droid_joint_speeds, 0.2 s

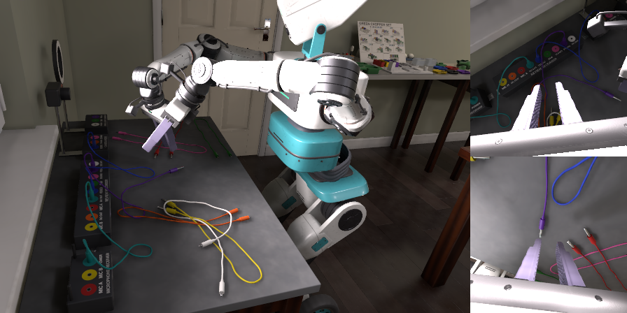R joints 105 2 -117 52 -56 98 18, 503 -76 819, -29 -14 -95, 44 -90 0, 30. L joints 129 37 -122 101 -80 49 34, 584 128 932, 50 -25 -83, -45 -89 0, 30. Torso joints 215. Base. Camera 668 994 1370, -31 -82 -47, -95 31 9

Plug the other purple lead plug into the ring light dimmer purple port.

[-0.29, -0.35, -0.05, -0.39, -0.02, -0.02, 0.00, 0.77, 0.35, 0.42, -0.11, 0.15, 0.47, 0.59, -0.44, 0.77, -0.003, 0.000, 0.000, 0.00]
